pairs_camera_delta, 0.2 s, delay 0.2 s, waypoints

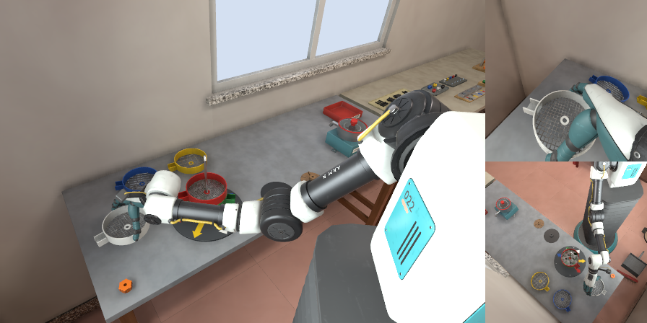R -348 184 904, -35 87 35, -65 -50 57, 96, tips 16 -22 117, 21 118 116, 4 118 119, -13 114 117, -28 109 99. Base. Camera 790, 3 -78 -63

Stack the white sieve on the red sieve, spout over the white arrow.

position x=+21 y=-85 z=-60 rotation rx=+0.5 ry=-12.7 rz=-10.3 thumb thumb_x=-3 thumb_y=+8 thumb_z=+3 index index_x=+0 index_y=-9 index_z=+3 middle middle_x=+0 middle_y=-10 middle_z=+3 ring ring_x=+0 ring_y=-3 ring_z=+1 little little_x=+0 little_y=+0 little_z=+0 | base forward=+0 left=-1 turn_left=+0.0
